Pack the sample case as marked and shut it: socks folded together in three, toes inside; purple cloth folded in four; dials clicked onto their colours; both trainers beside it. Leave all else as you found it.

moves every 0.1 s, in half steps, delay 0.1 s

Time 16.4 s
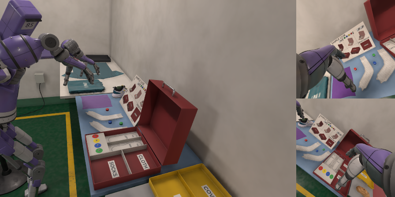C527 R426592459501600501586499551096t515488623i521606624m504606625r487607622e351571402 L411617557501600500414501449096t515512623i521394624m504394625r487393622e349596602

R503492503499500503500e508482494 L502494499499500503500e491500489
L501506502e499514492
R503502501
hold
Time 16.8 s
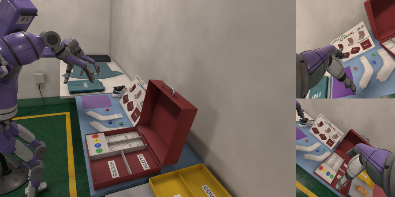C527 R427592459500600500586500551096t515488623i521606624m504606625r487607622e352568401 L412618557499600499414499449096t515512623i521394624m504394625r487393622e348597601

R497496499
hold
B502499498
B508493488
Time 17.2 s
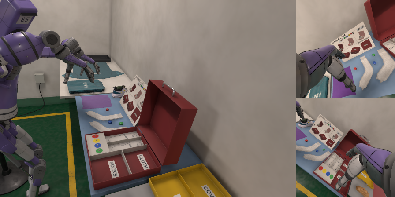C527 R427592459500600500586500551096t515488623i521606624m504606625r487607622e352568401 L412617557500600500414500449096t515512623i521394624m504394625r487393622e349597601

B518484474
B527476460
B533470451
B535468448
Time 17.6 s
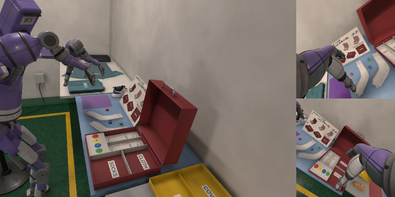C527 R434592443500600500591500542096t515488623i521606624m504606625r487607622e353568394 L429617542500600500409500458096t515512623i521394624m504394625r487393622e371597592

B533471452
B527477461
B517485475
hold
